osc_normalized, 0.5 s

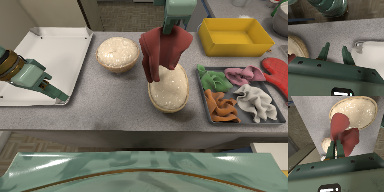R 445 -62 307, 33 2 -94, -94 -3 -34, 6. L 309 269 171, 0 -26 -97, 32 92 -25, 40. Base. Head 0 60. Camera 119 0 500, 50 0 -87, 0 -100 0

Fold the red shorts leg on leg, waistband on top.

[-0.001, 0.000, 0.000, 0.000, 0.000, 0.000, 0.86, -0.001, 0.000, 0.000, 0.000, 0.000, 0.000, 0.28, 0.010, -0.048, -0.001, 0.000, 0.000]
